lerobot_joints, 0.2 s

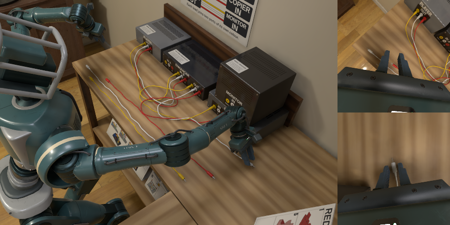R joints 100 32 -122 49 84 -77 95, 637 -436 27, 12 -48 -87, -97 -24 -1, 23. L joints 131 71 -104 123 -96 101 -99, 415 354 205, 42 28 -86, 57 -82 0, 23. Torso joints 257. Base. Camera 1 -793 993, 39 55 -73, 83 -56 2
{"right_j1.pos": 100.2, "right_j2.pos": 31.9, "right_j3.pos": -121.6, "right_j4.pos": 49.0, "right_j5.pos": 83.8, "right_j6.pos": -77.1, "right_j7.pos": 95.1, "right_grip.pos": 21, "left_j1.pos": 130.7, "left_j2.pos": 71.4, "left_j3.pos": -103.6, "left_j4.pos": 123.4, "left_j5.pos": -96.1, "left_j6.pos": 100.8, "left_j7.pos": -98.7, "left_grip.pos": 21, "t1.pos": 256.6, "forward.pos": 0.0, "left.pos": 0.0, "turn_left.pos": 0.0}

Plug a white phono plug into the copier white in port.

{"right_j1.pos": 98.7, "right_j2.pos": 31.8, "right_j3.pos": -121.4, "right_j4.pos": 48.9, "right_j5.pos": 83.2, "right_j6.pos": -76.1, "right_j7.pos": 95.8, "right_grip.pos": 21, "left_j1.pos": 130.7, "left_j2.pos": 71.5, "left_j3.pos": -103.6, "left_j4.pos": 123.5, "left_j5.pos": -96.2, "left_j6.pos": 100.8, "left_j7.pos": -98.7, "left_grip.pos": 21, "t1.pos": 256.5, "forward.pos": 0.2, "left.pos": 0.0, "turn_left.pos": 0.0}
